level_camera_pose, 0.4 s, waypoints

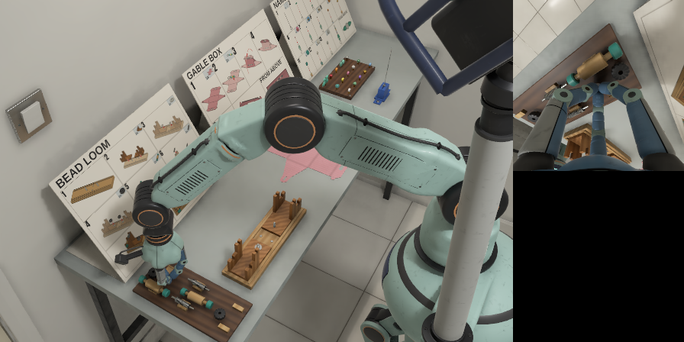R -207 1036 698, 1 100 1, 10 -1 99, 3, tips 0 -9 147, 9 4 147, -8 4 148. Base. Camera 1070, 0 71 71, 100 0 0
R448759424501600501510499599003t500500500i500500500m500500500 B500500500

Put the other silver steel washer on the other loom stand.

R455745429501600501516499599000t500503498i494497497m507496496
